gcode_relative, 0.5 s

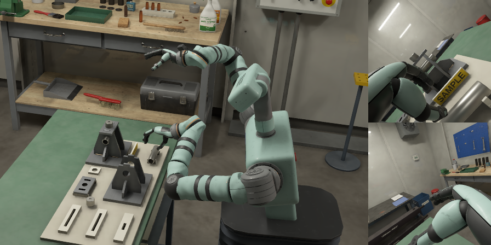R 530 -267 403, 85 32 -41, 40 -91 11, 81, tips 13 -10 103, 18 89 104, 3 90 105. L 497 -174 90, 43 -4 -90, -89 16 -43, 43, tips 13 -12 104, 17 -67 105, 3 -67 105. Base. Camera 269 1644 1241, 5 -87 -49, -99 -9 6

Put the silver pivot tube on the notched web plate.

T1 G91 G1 X0.0 Y0.1 Z0.0
T2 G91 G1 X-3.2 Y-14.6 Z-20.2 A-1.5 B0.2 C3.5 S43.3
